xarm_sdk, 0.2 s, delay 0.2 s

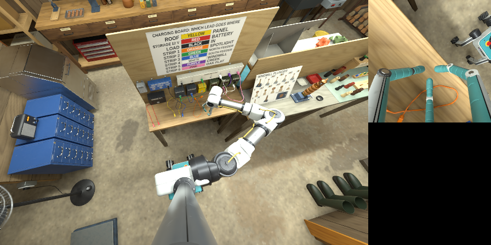R 484 -354 39, 0 1 -100, -32 95 0, 24, tips 0 -19 199, 16 9 199, -16 9 200. Base. Camera 38 -24 1047, 37 -9 -93, -24 -97 0
arm.set_servo_cartesian([483.6, -353.6, 38.8, 179.7, 0.3, -161.5])
arm.set_gripper_position(118)
arm.move_thumb(0.0, -18.5, 199.4)
arm.move_index(15.9, 9.4, 199.4)
arm.move_middle(-16.2, 9.5, 199.7)
base.move(0.0, 0.0, 0.0)

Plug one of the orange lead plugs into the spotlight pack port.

arm.set_servo_cartesian([496.9, -347.2, 41.2, 180.8, 4.3, -151.4])
arm.set_gripper_position(58)
arm.move_thumb(0.0, -15.0, 198.4)
arm.move_index(11.4, 6.4, 197.9)
arm.move_middle(-10.7, 6.0, 198.2)
